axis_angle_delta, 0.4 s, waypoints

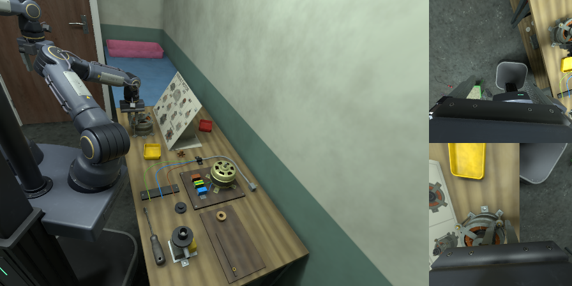R 485 -109 96, -1 0 -100, -49 87 0, 20. L 380 204 340, 0 0 -100, 0 -100 0, 110. Base. Camera -442 -504 780, 79 -4 -61, 9 -98 18

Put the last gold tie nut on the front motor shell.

right position: -0.2 -0.3 1.5; rotation: 0.21 0.87 0.43 0.2
left position: 0.1 0.0 0.0; rotation: 0.73 0.68 0.09 0.1
base: 0.0 0.0 0.0
